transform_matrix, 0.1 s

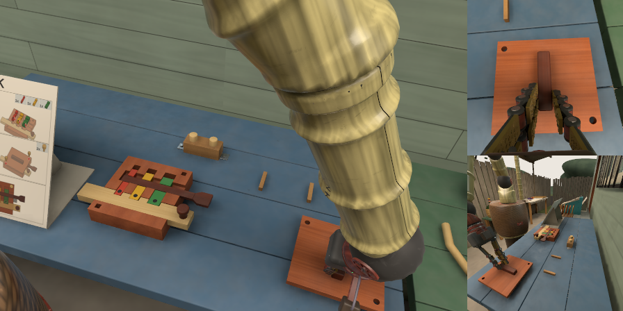R 601 -342 859, 44 17 -88, 36 -93 0, 21. Camera 160 -389 1450, 61 44 -66, 63 -77 7
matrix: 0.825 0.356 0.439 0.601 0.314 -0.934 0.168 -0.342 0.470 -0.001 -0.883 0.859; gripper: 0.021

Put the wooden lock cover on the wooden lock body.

matrix: 0.756 0.515 0.405 0.598 0.452 -0.857 0.245 -0.332 0.473 -0.002 -0.881 0.911; gripper: 0.010
